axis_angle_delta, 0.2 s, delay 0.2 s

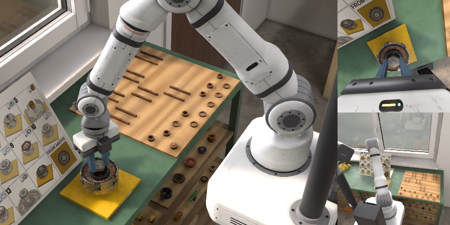R 470 211 103, 0 -1 -100, -34 -94 0, 31. Base. Camera -191 1011 1192, 37 -65 -66, -86 -51 2

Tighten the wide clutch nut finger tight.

position: 0.0 0.0 0.0; rotation: 0.00 0.00 -1.00 50.4; gripper: 2.1
base: 0.0 0.0 0.0
